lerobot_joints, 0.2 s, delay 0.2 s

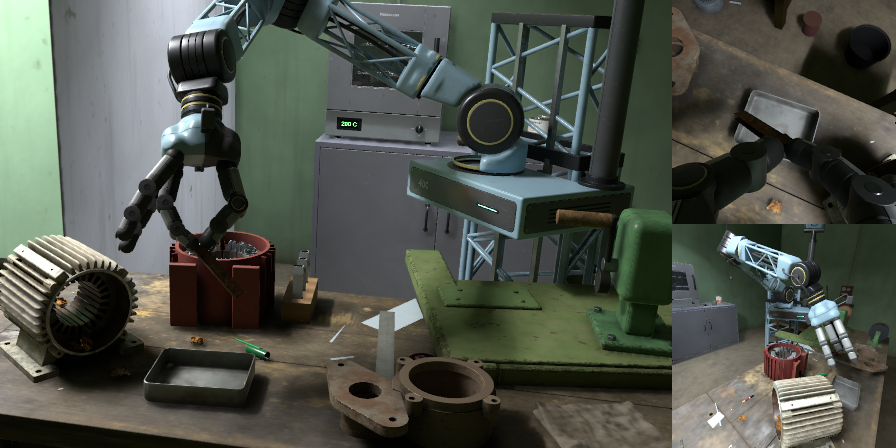R joints 42 62 79 104 -52 41 64, 763 222 202, 20 52 -83, 95 -29 4, 0, tips 0 -12 174, 30 98 175, 0 11 178, -30 98 175. Torso joints 475. Camera 1069 1130 505, -48 -83 -28, -87 49 5
{"j1.pos": 42.2, "j2.pos": 61.7, "j3.pos": 78.5, "j4.pos": 103.6, "j5.pos": -51.8, "j6.pos": 40.9, "j7.pos": 64.1, "grip.pos": 0, "thumb_x.pos": 0.0, "thumb_y.pos": -12.3, "thumb_z.pos": 174.3, "index_x.pos": 30.3, "index_y.pos": 98.4, "index_z.pos": 175.3, "middle_x.pos": 0.0, "middle_y.pos": 11.1, "middle_z.pos": 177.9, "ring_x.pos": -30.3, "ring_y.pos": 98.4, "ring_z.pos": 175.3, "t1.pos": 474.8}

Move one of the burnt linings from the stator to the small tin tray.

{"j1.pos": 39.9, "j2.pos": 66.5, "j3.pos": 72.1, "j4.pos": 104.9, "j5.pos": -55.6, "j6.pos": 31.7, "j7.pos": 67.2, "grip.pos": 0, "thumb_x.pos": 0.0, "thumb_y.pos": -7.7, "thumb_z.pos": 172.3, "index_x.pos": 30.3, "index_y.pos": 98.2, "index_z.pos": 175.4, "middle_x.pos": 0.0, "middle_y.pos": -1.9, "middle_z.pos": 171.9, "ring_x.pos": -30.3, "ring_y.pos": 98.2, "ring_z.pos": 175.4, "t1.pos": 475.9}
